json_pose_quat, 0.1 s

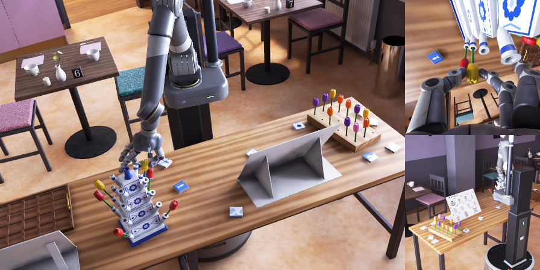R 426 -246 225, -13 -24 -96, -2 -97 25, 24, tips 0 -24 176, 30 94 176, 0 23 179, -30 95 177. Base. Camera 1730 -144 1296, -79 9 -60, 19 98 -10
{"arm": {"position": [0.426, -0.246, 0.225], "rotation": [0.123, 0.990, -0.018, -0.065], "gripper": 0.024, "thumb": [0.000, -0.024, 0.176], "index": [0.030, 0.094, 0.176], "middle": [0.000, 0.023, 0.179], "ring": [-0.030, 0.095, 0.177]}, "base": [0.000, 0.000, 0.000]}

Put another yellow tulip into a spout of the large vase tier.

{"arm": {"position": [0.426, -0.245, 0.225], "gripper": 0.029, "thumb": [0.000, -0.028, 0.176], "index": [0.030, 0.095, 0.176], "middle": [0.000, 0.025, 0.179]}}
